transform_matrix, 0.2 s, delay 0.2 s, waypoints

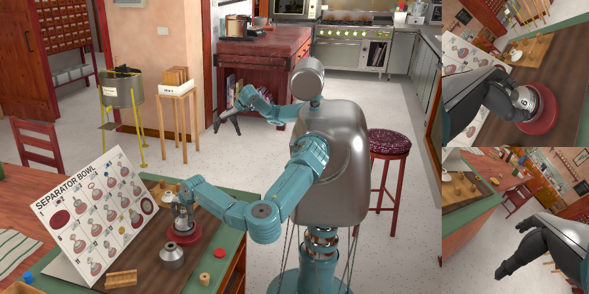R 486 -220 1011, 0 0 -100, 100 0 0, 96, tips 15 -12 123, 21 106 124, 4 106 125. L 503 320 887, 0 0 -100, -82 58 0, 59, tips 15 -9 124, 21 -83 126, 4 -83 125. Base. Camera 54 1303 1697, 26 -86 -44, -96 -29 -1
right matrix: 0.000 1.000 0.000 0.486 1.000 0.000 0.000 -0.220 0.000 0.000 -1.000 1.011; gripper: 0.096; thumb: 0.015 -0.012 0.123; index: 0.021 0.106 0.124; middle: 0.004 0.106 0.125
left matrix: -0.578 -0.816 0.001 0.503 -0.816 0.578 -0.002 0.320 0.001 -0.001 -1.000 0.887; gripper: 0.059; thumb: 0.015 -0.009 0.124; index: 0.021 -0.083 0.126; middle: 0.004 -0.083 0.125
base: 0.000 0.000 0.000

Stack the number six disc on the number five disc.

left matrix: -0.582 -0.813 0.000 0.503 -0.813 0.582 -0.002 0.320 0.001 -0.001 -1.000 0.890; gripper: 0.066; thumb: 0.015 -0.005 0.124; index: 0.021 -0.087 0.126; middle: 0.004 -0.087 0.126
base: 0.000 0.001 0.000
